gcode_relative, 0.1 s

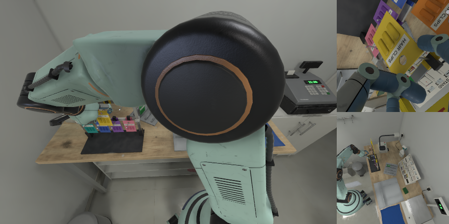R 495 230 296, 48 -22 -85, 73 -44 52, 59, tips 0 29 103, 36 21 147, -36 21 146. Base. Camera 40 167 678, 60 -37 -71, -52 -85 0

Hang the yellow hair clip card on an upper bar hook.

G91 G1 X1.8 Y-0.8 Z0.1 A0.0 B0.0 C0.0 S44.0
